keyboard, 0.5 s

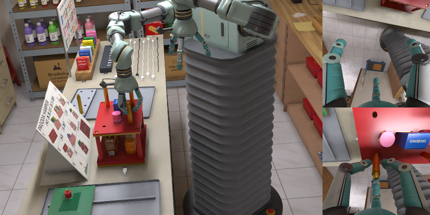R -201 888 1606, 0 100 0, 52 0 85, 27, tips 0 -22 146, 19 11 147, -19 11 146. L 38 659 1552, 0 100 0, -65 0 76, 142, tips 0 82 147, 71 -41 147, -71 -41 147. Base. Camera 1124, -4 49 87, 100 8 0

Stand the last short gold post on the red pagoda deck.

R> a20 r81 w27 x1 L> d1
